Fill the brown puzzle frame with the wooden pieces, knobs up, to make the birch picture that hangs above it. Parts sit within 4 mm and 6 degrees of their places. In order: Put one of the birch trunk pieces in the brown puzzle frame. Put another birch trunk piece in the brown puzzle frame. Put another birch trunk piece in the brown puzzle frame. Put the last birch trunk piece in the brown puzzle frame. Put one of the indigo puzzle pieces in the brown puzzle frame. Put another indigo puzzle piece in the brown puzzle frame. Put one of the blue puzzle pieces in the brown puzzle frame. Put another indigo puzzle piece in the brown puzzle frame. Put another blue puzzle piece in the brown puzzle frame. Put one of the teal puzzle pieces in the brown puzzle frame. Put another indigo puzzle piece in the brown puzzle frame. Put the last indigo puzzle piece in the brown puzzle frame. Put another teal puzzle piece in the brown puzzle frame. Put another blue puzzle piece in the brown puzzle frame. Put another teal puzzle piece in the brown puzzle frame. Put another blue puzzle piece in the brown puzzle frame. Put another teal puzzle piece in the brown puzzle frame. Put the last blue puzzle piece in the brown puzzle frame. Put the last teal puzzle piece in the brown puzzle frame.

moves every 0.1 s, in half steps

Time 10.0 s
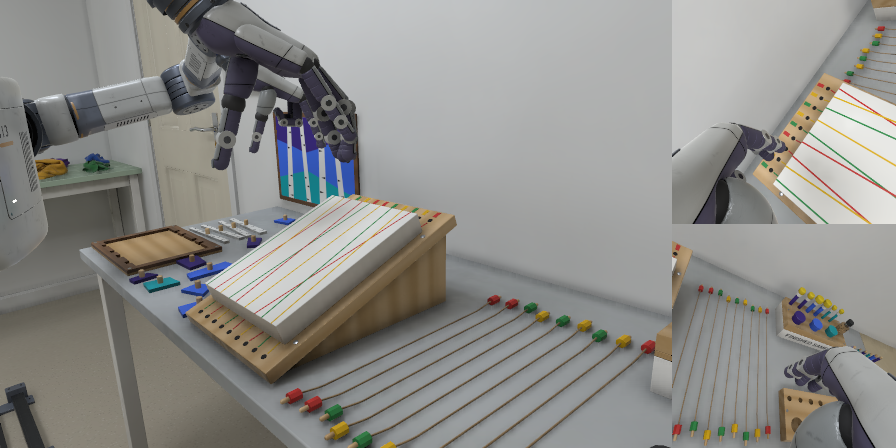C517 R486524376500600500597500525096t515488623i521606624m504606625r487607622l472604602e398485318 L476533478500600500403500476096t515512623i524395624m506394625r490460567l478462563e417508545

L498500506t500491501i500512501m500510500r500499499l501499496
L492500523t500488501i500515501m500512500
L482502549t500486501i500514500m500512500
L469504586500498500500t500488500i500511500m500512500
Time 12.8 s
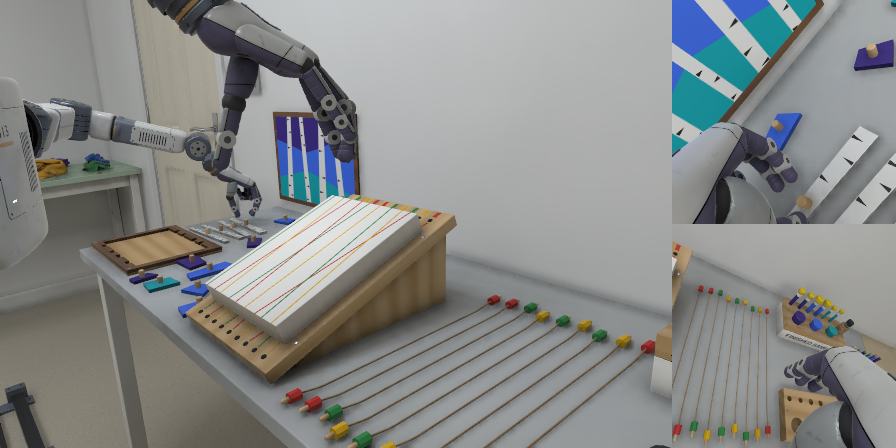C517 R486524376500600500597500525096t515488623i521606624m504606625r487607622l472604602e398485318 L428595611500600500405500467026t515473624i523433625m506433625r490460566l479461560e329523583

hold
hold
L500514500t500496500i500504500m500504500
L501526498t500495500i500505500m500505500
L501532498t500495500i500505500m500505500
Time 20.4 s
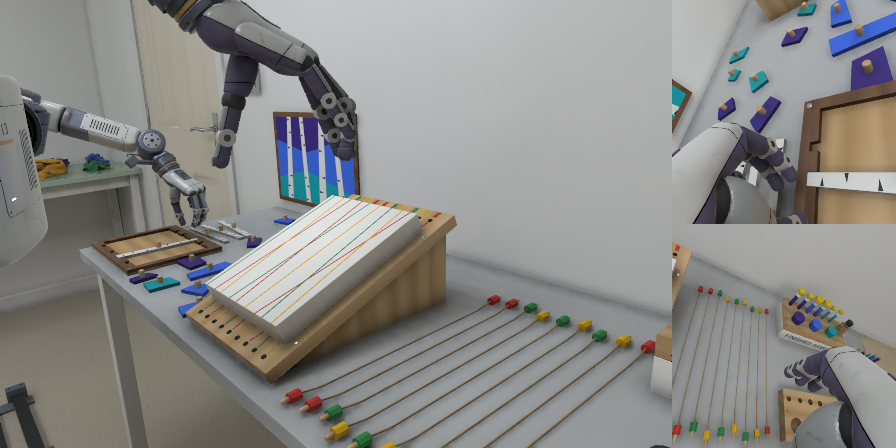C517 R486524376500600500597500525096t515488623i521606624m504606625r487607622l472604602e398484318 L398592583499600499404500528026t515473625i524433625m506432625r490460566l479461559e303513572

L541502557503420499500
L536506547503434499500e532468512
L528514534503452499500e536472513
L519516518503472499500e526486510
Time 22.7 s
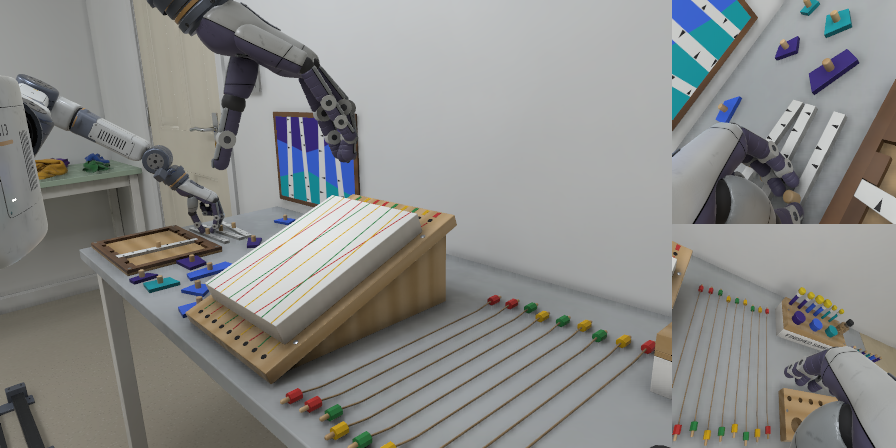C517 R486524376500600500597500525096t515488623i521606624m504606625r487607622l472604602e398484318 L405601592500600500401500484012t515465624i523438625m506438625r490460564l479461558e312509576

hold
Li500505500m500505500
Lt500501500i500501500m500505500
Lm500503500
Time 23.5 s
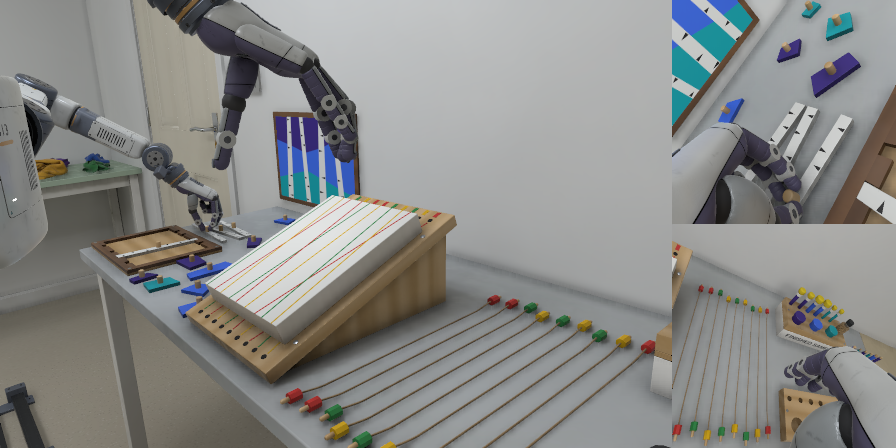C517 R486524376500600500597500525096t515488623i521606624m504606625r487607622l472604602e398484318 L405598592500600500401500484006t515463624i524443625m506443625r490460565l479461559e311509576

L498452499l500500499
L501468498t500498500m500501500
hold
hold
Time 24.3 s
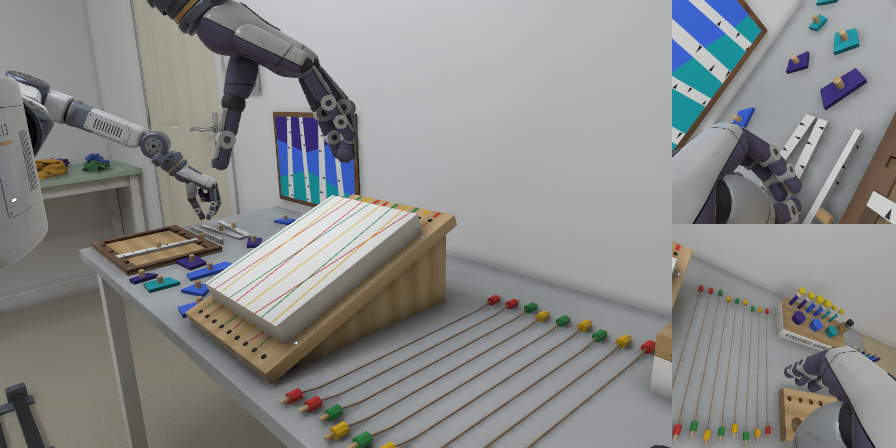C517 R486524376500600500597500525096t515488623i521606624m504606625r487607622l472604602e398484318 L405591592500600500401500484002t515461624i524444625m506443625r490460564l479461558e309507574

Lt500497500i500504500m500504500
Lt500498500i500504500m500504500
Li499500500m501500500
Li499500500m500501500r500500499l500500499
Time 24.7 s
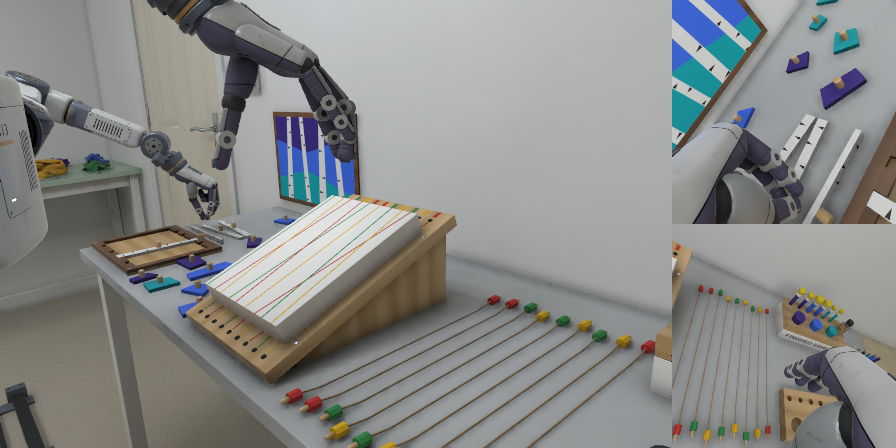C517 R486524376500600500597500525096t515488623i521606624m504606625r487607622l472604602e398484318 L405591592500600500401500484000t515459624i524448625m506448625r490460566l479461560e309507574

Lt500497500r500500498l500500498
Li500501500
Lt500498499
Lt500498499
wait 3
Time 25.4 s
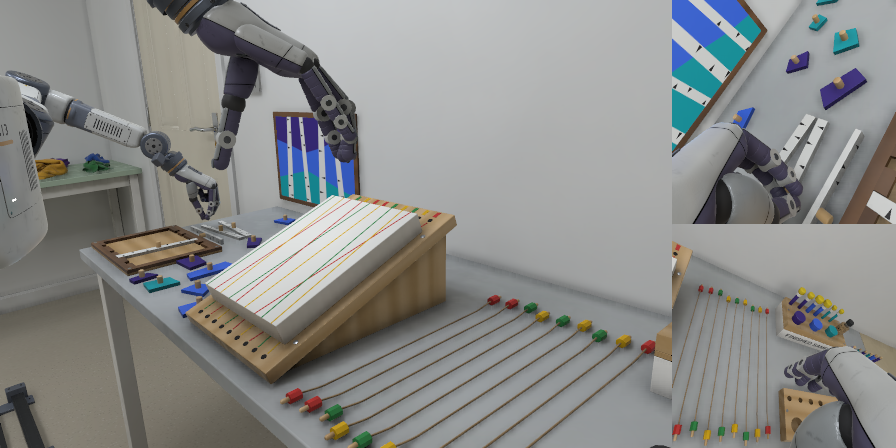C517 R486524376500600500597500525096t515488623i521606624m504606625r487607622l472604602e398484318 L405591592500600500401500484000t515458624i524447625m506448626r490460564l478461558e309507574

L502500494500490500500
L506502489500478500500t500504500i500496500m500496500
L509502480499462502500t500512500i501490500m500489500r500500502l501500501e499508502
L515504478499454502500t500515500i501486500m500485500l500500502
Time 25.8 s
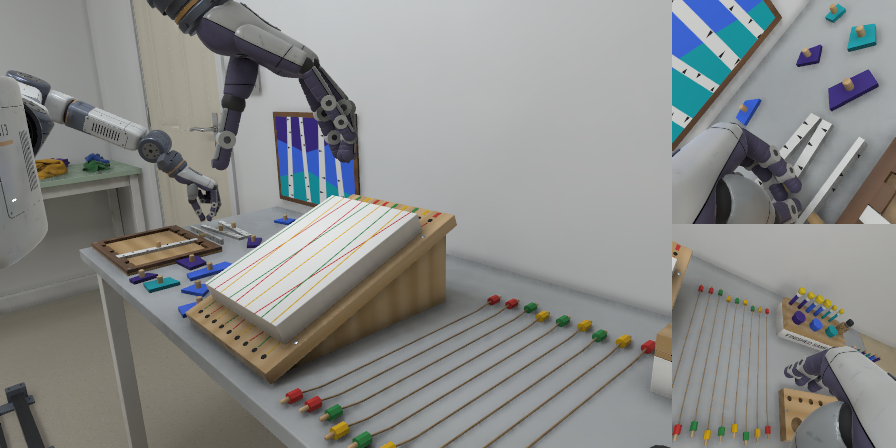C517 R486524376500600500597500525096t515488623i521606624m504606625r487607622l472604602e398485318 L406592589499600500406499467007t515464624i524441625m506442625r490460565l479461558e309507574

L517502476500448500500t500513500i500489500
L514504480501454498500l500500501
L512504483501464498500
L509516493500478500500
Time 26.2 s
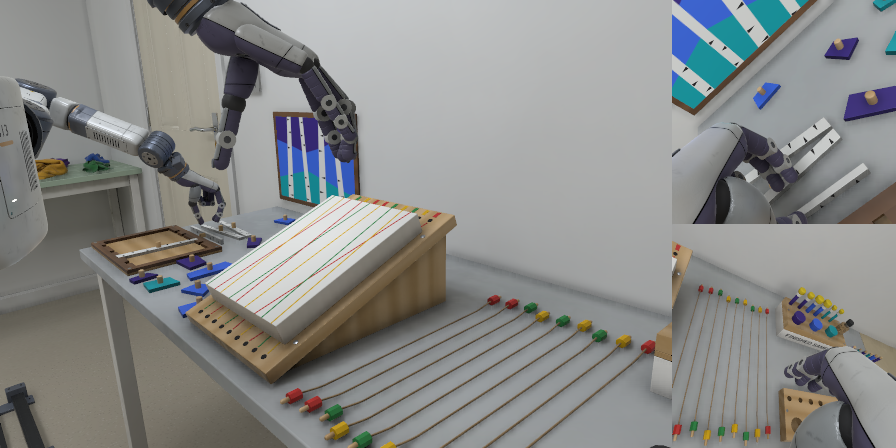C517 R486524376500600500597500525096t515488623i521606624m504606625r487607622l472604602e398485318 L409592585500600500419500442026t515473624i524433625m506433626r490460566l479461560e311511576

L508528501
L505538504500498500500
L503538503
L500530500
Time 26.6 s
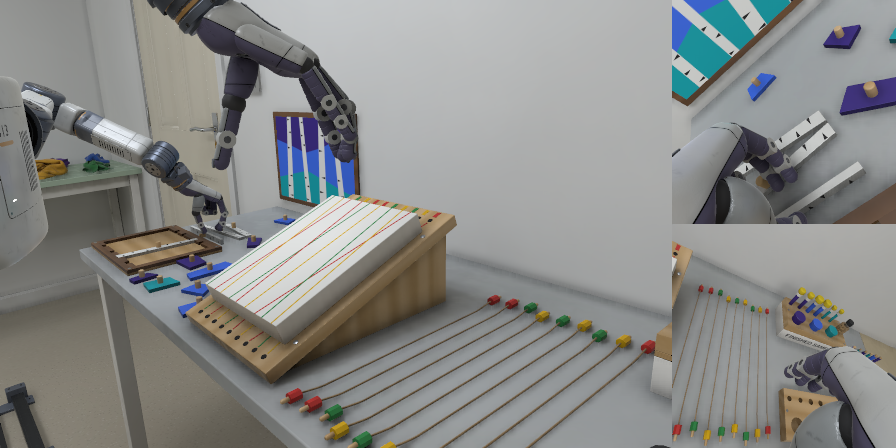C517 R486524376500600500597500525096t515488623i521606624m504606625r487607622l472604602e398485318 L410599586500600500420500440026t515474624i524433625m506432626r490460566l479461560e315514578

L500518500
L498510499
hold
L500500500
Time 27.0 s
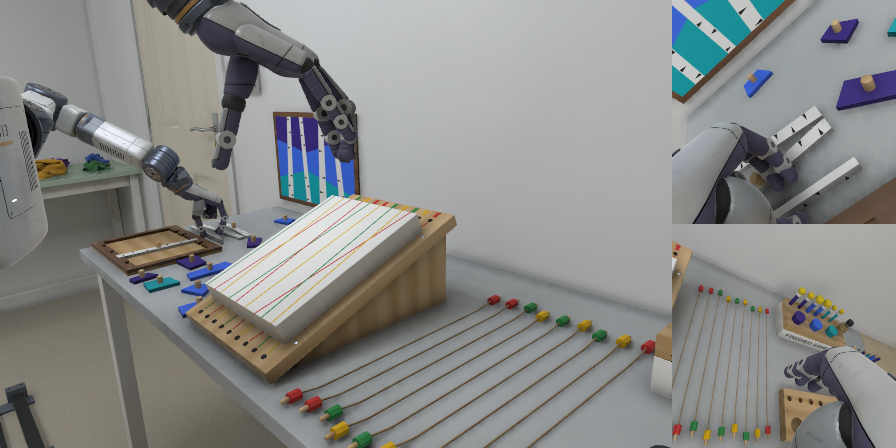C517 R486524376500600500597500525096t515488623i521606624m504606625r487607622l472604602e398485318 L410601586500600500420500440026t515474624i524433625m506432626r490460566l479461560e316514578

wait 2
L503500503
L508500507
L512500509
L512500509
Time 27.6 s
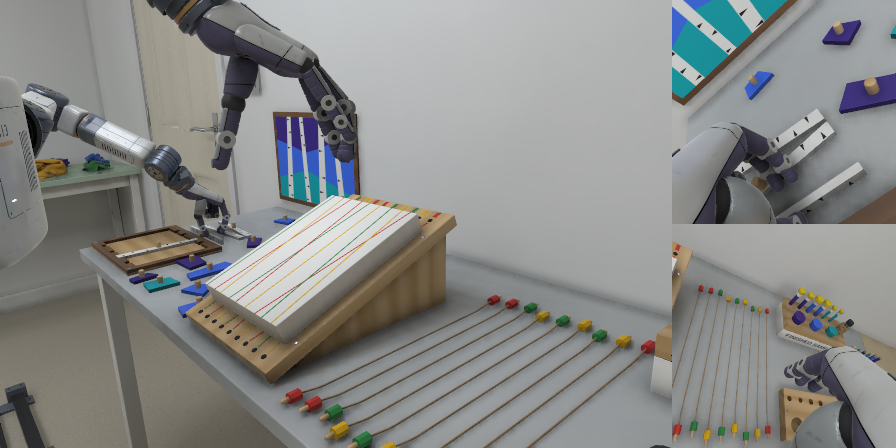C517 R486524376500600500597500525096t515488623i521606624m504606625r487607622l472604602e398485318 L411601587500600500420500440026t515474624i524433625m506432626r490460566l479461560e317515579

L514500509
L514500509
L514500509
L513498511
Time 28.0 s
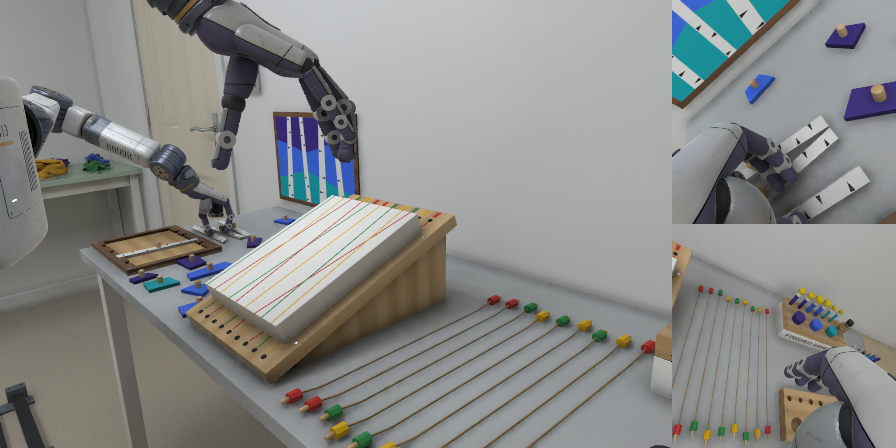C517 R486524376500600500597500525096t515488623i521606624m504606625r487607622l472604602e398485318 L414601589500600500420500440026t515474624i524433625m506433625r490460566l479461560e319516580

L511486510
L509470505
L503452503
L502446501
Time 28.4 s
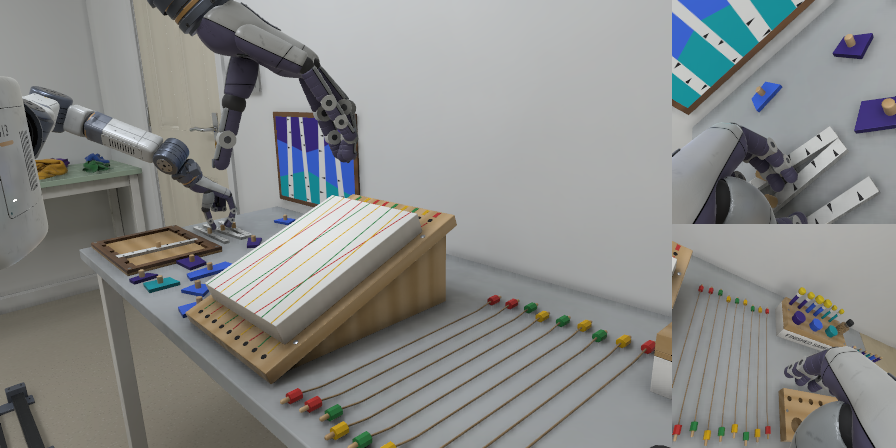C517 R486524376500600500597500525096t515488623i521606624m504606625r487607622l472604602e398485318 L415597590500600500420500440026t515474624i524433625m506433625r490460566l479461560e318516579

L500462500
hold
L500498500
hold
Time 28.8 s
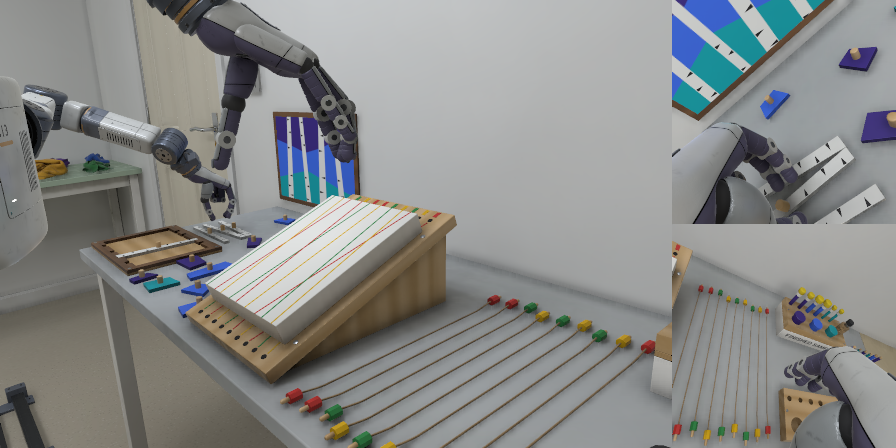C517 R486524376500600500597500525096t515488623i521606624m504606625r487607622l472604602e398485318 L415591590500600500420500440026t515474624i524433625m506433625r490460566l479461560e317515579

hold
hold
hold
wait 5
L483502506500508500500
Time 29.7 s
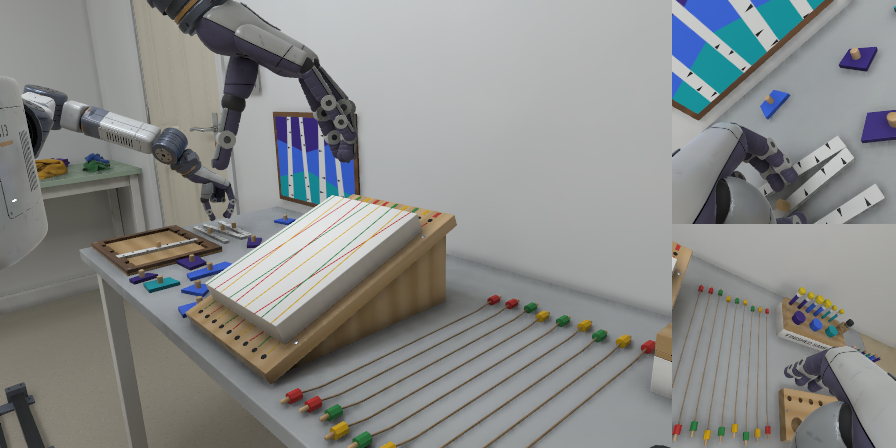C517 R486524376500600500597500525096t515488623i521606624m504606625r487607622l472604602e398485318 L415591590500600500420500440026t515474624i524433625m506433625r490460566l479461560e317515579

L464506512500514500500
L451516516500518500500e460480481
L457522514500518500500e469484485
L473518509501512498500
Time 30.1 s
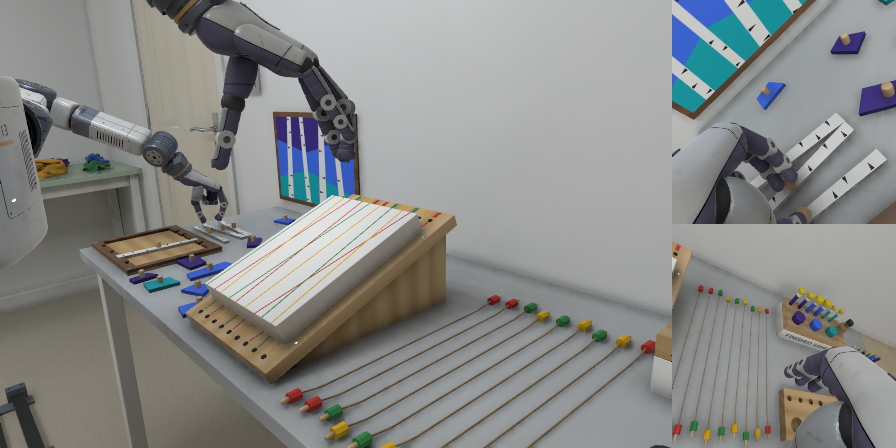C517 R486524376500600500597500525096t515488623i521606624m504606625r487607622l472604602e398485318 L408593593500600500414500449026t515474624i524433625m506433625r490460566l479461560e311511576

hold
hold
hold
L500500500
hold
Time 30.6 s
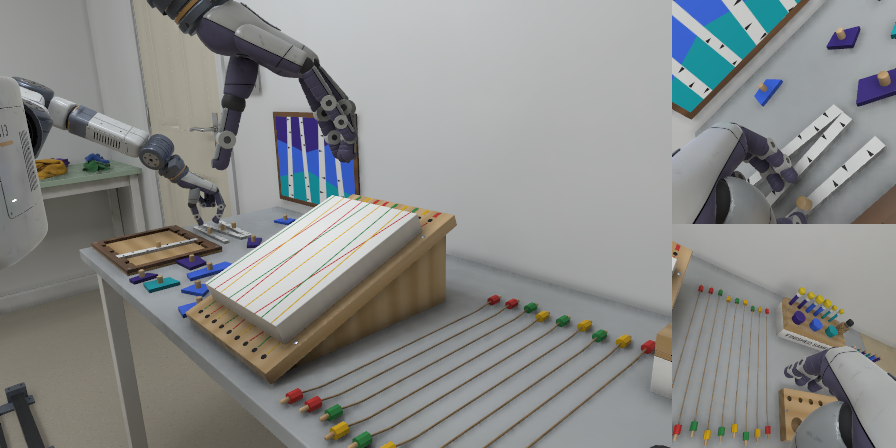C517 R486524376500600500597500525096t515488623i521606624m504606625r487607622l472604602e398485318 L406595593501600500413501451026t515474624i524433625m506433625r490460566l479461560e310510575

hold
hold
L501514498t500495500i500505500m500505500
L501528498
L501532498499500502500t500495500i500505500m500505500
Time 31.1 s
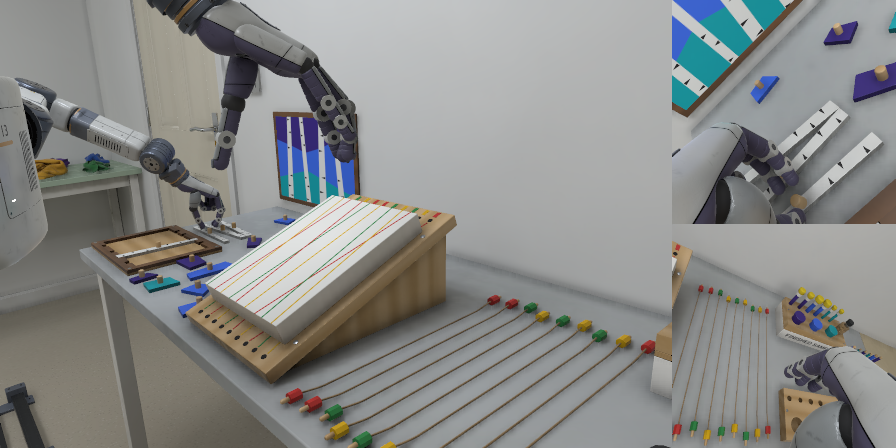C517 R486524376500600500597500525096t515488623i521606624m504606625r487607622l472604602e398485318 L406597593501600500413501451020t515471624i524436625m506436626r490460566l479461560e311511576

L500526500t499500500i500501500m500501500
L500514500t500499500i500501500m500501500r500500499l500500499
Lt500498500i500502500m500502500r499500500l501500500
Lt500498500i500501500l500500499
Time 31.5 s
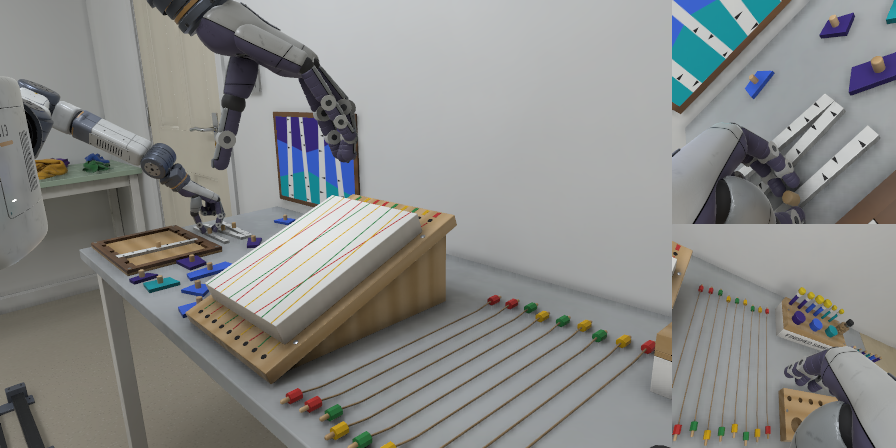C517 R486524376500600500597500525096t515488623i521606624m504606625r487607622l472604602e398485318 L406601593500600500413500451015t515468624i524439625m506439626r490460565l479461559e312512577

Li500501500r500500499
Lt500499500i500501500m500502500l500500499
Lt500495500i500505500m500505500r500500501l500500501
Li500505500m500505500
Lt500495500i500505500m500506500
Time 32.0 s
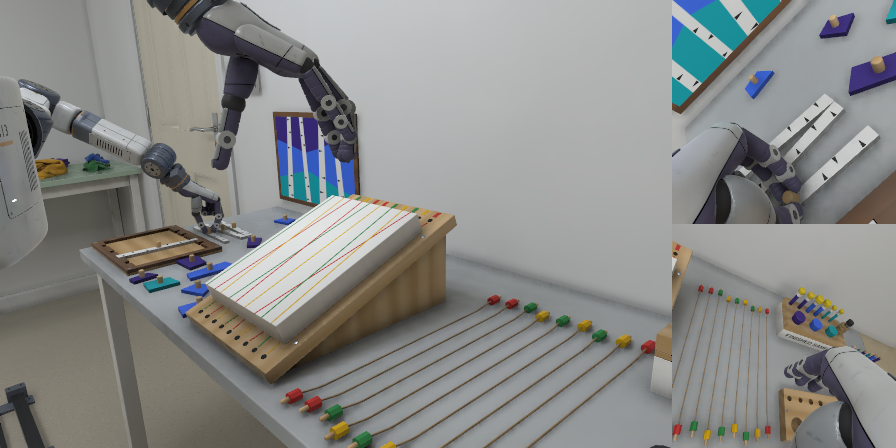C517 R486524376500600500597500525096t515488623i521606624m504606625r487607622l472604602e398485318 L406601593500600500413500451007t515465624i524443626m506443626r490460566l478461559e312512577

Lt499500500i500506500m500501500
Lt500498499i500502499m500502499
Lt500497499r500500499l501500499
L500488500i499499499r500499498l501500498
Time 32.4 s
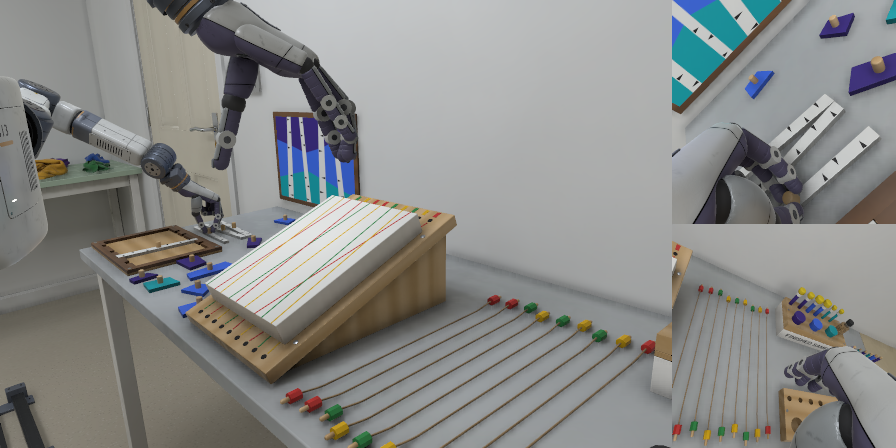C517 R486524376500600500597500525096t515488623i521606624m504606625r487607622l472604602e398485318 L406601593500600500413500451005t515465625i524445625m506444626r490460566l479461559e312512577

L500466500
L500452500
L500452500
L500468500
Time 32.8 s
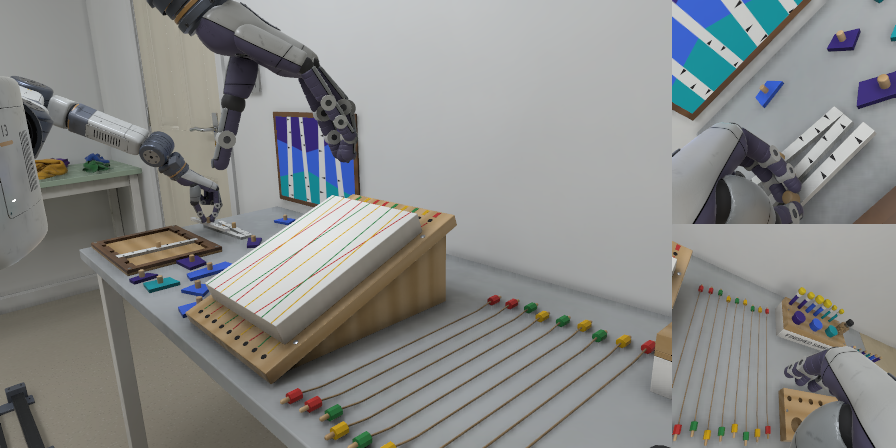C517 R486524376500600500597500525096t515488623i521606624m504606625r487607622l472604602e398485318 L406593593500600500413500451005t515464624i523444625m506444626r490459564l479461558e310510575

L500484500
hold
hold
hold
L489500494500514500500
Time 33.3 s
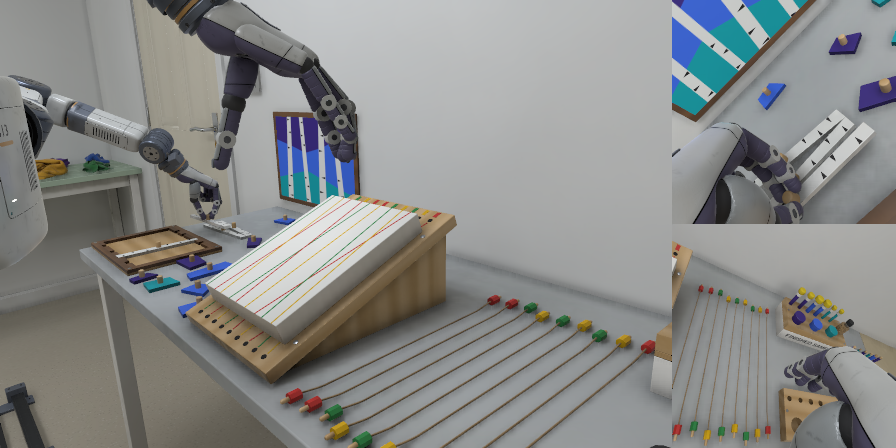C517 R486524376500600500597500525096t515488623i521606624m504606625r487607622l472604602e398485318 L406591593500600500413500451005t515464624i523444625m506444626r490459564l479461558e309509575

L479500488500528500500
L468500482500540500500
L464500481500546500500
L463500480500550500500
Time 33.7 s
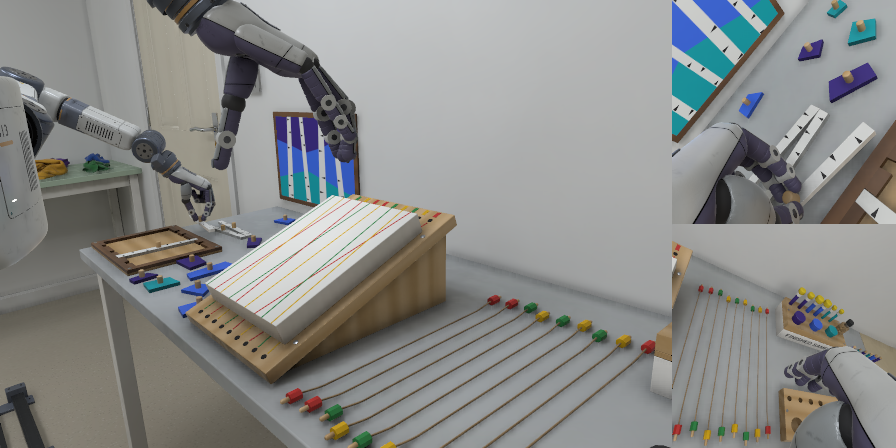C517 R486524376500600500597500525096t515488623i521606624m504606625r487607622l472604602e398485318 L401591589499600500404499473005t515464624i523444625m506444626r490459564l479461558e306504572

L461500479500552500500e468506482
L456500475500558500500e456532480
L453500472500564500500e454542479
L447500466500572500500e466542483
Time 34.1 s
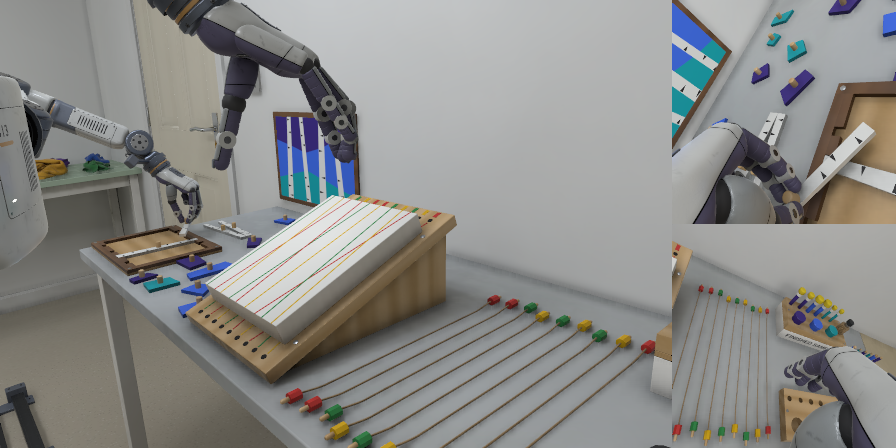C517 R486524376500600500597500525096t515488623i521606624m504606625r487607622l472604602e398485318 L392591585499600501401499511005t515464624i523444625m506444626r490459564l479461558e299507568

L440500461499582502500
L434498459500590500500
L428500457502596501500
L433502461502588501500
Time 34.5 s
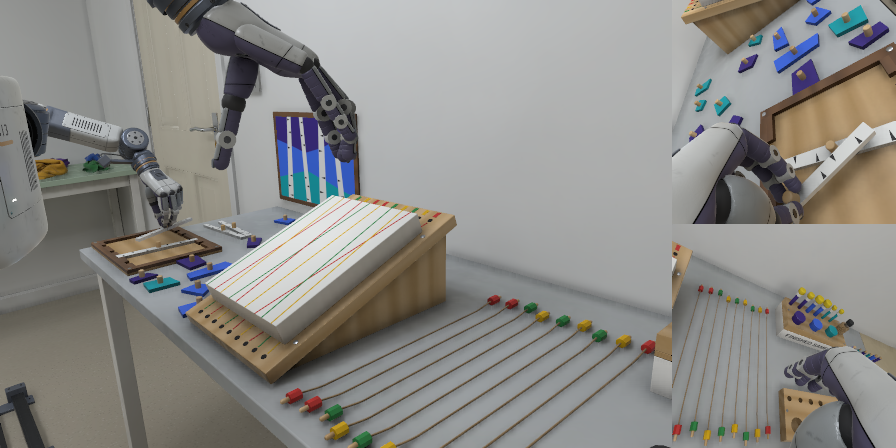C517 R486524376500600500597500525096t515488623i521606624m504606625r487607622l472604602e398485318 L380591577501600502423499564005t515464624i523444625m506444626r490459564l479461558e294513565

L449508471499568502500
L468510482499542502500
L486508493499520502500
hold
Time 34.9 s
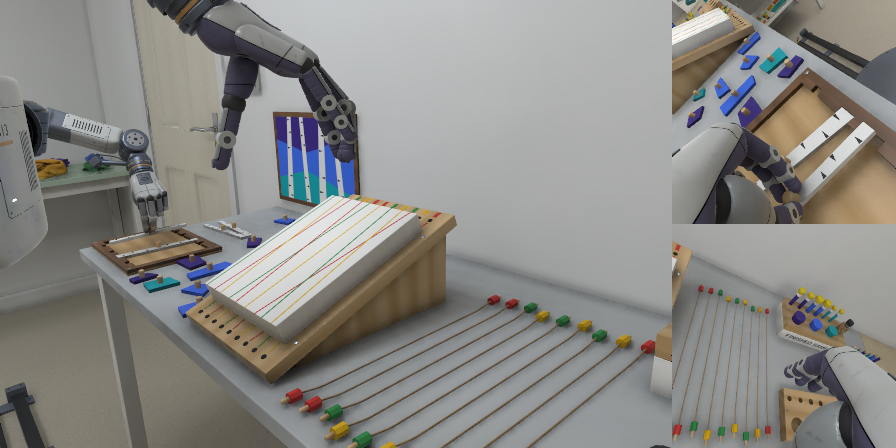C517 R486524376500600500597500525096t515488623i521606624m504606625r487607622l472604602e398485318 L372592573501600502449499586005t515464624i523444625m506444626r490459564l479461558e294513566

hold
hold
hold
L501514498515500505500
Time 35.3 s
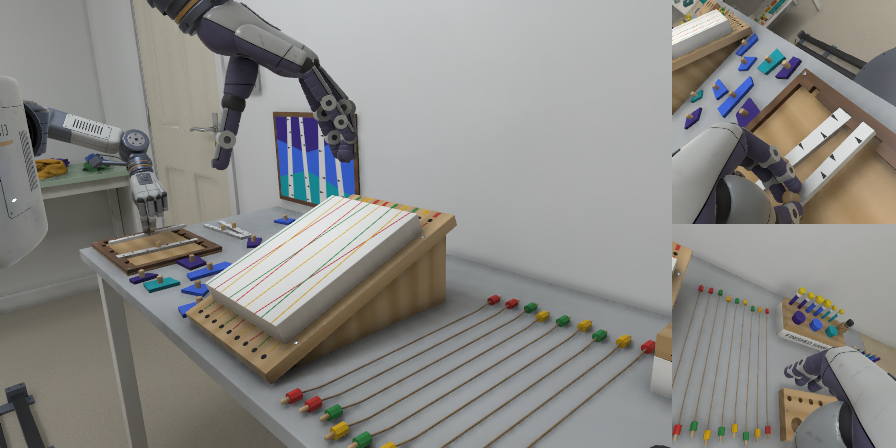C517 R486524376500600500597500525096t515488623i521606624m504606625r487607622l472604602e398485318 L372593573500600502449498586005t515464624i523444625m506444626r490459564l479461558e294513566

L499526496525502507500
L500524494521502506500
L501512496
L503506497499500497500
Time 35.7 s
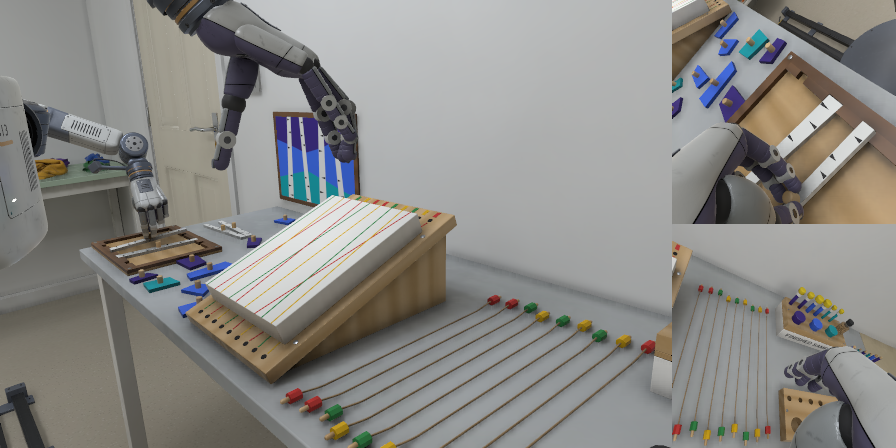C517 R486524376500600500597500525096t515488623i521606624m504606625r487607622l472604602e398485318 L372596573497599514450487586005t515464624i523444625m506444626r490459564l479461558e295512566

L503504499495500496500
L498504499496498499500
L496504501496498505500
L497506501495500507500
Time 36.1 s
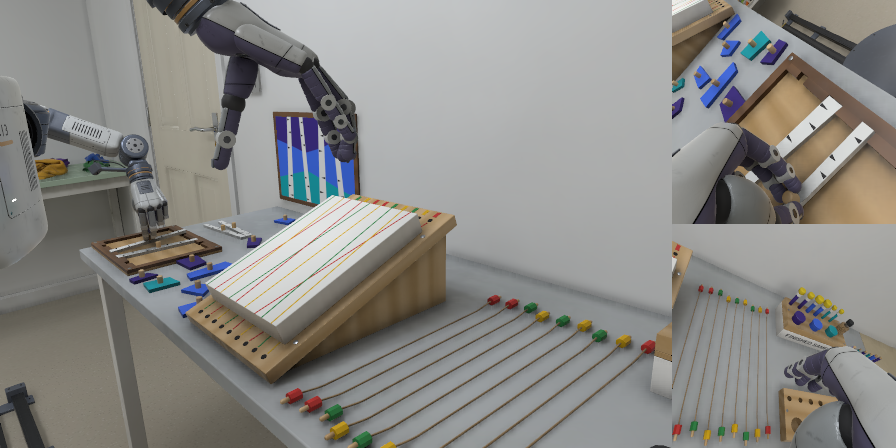C517 R486524376500600500597500525096t515488623i521606624m504606625r487607622l472604602e398485318 L372597573497599511449489586005t515464624i523444625m506444626r490459564l479461558e295512566

L502506501492502505500
L502506501491502501500
L502504501491502497500
L499504504492500493500
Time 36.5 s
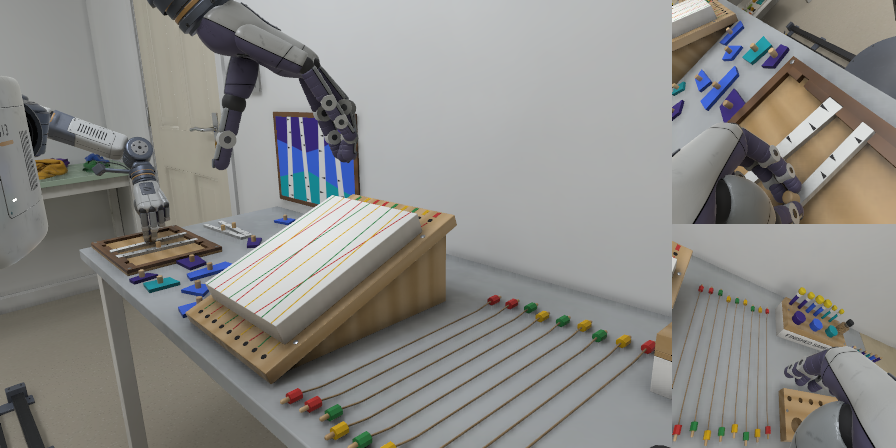C517 R486524376500600500597500525096t515488623i521606624m504606625r487607622l472604602e398485318 L372598573497600505451494587005t515464624i523444625m506444626r490459564l479461558e297513568

L497506503495498492500
L499506504
hold
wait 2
Lt500499500m500501500
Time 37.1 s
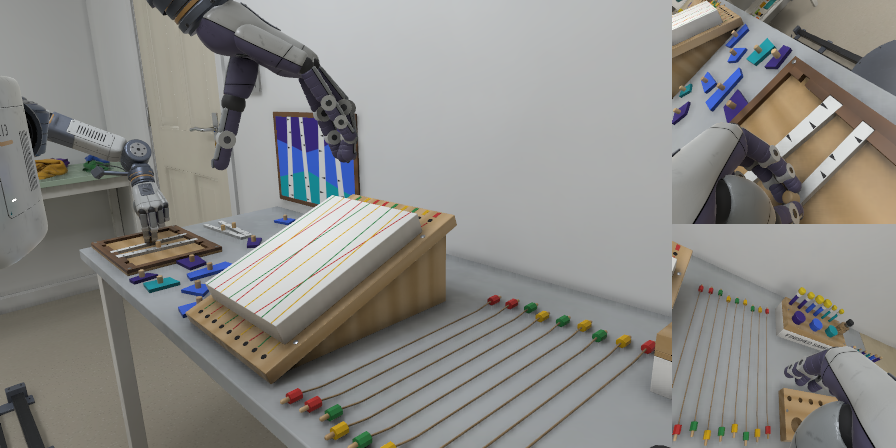C517 R486524376500600500597500525096t515488623i521606624m504606625r487607622l472604602e398485318 L372599573500600503450497586006t515464625i523444625m506444626r490459564l479461558e297514568

L500502500t499500500i500501500m500501500
L500500500t500502500i500498500m500498500
L498496499t500504500i500495500m500495500
L498476499t500510500i501489500m500487500
L502458501i500490500r500500501l500500501
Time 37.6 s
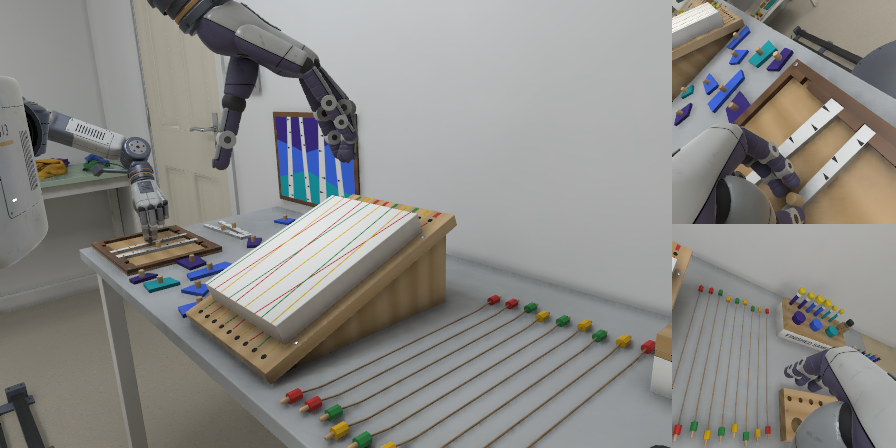C517 R486524376500600500597500525096t515488623i521606624m504606625r487607622l472604602e398485318 L372596573500600503450497586019t515471625i524437625m506436626r490459564l479461558e296513567

L514464509498492499500t500506500m500493500
L533480521498480499500t500501500i500498500
L563494542498462499500r500500501l500500501
L587500559498448499500
